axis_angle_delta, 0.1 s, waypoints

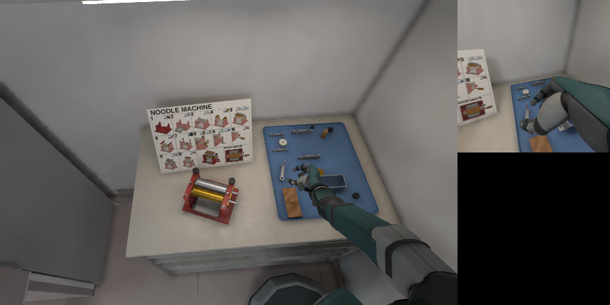R 485 -250 182, 64 15 -75, 26 -97 2, 21, tips 15 21 124, 15 72 126, 7 44 74. Base. Camera 327 207 1012, 40 -35 -85, -66 -75 0

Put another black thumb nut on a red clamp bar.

position: -0.1 -0.1 0.0; rotation: -0.35 -0.59 0.73 0.4; gripper: 2.2; thumb: 0.0 -0.1 0.0; index: 0.0 0.0 0.0; middle: 0.0 -0.1 -0.1
base: 0.0 0.0 -3.4
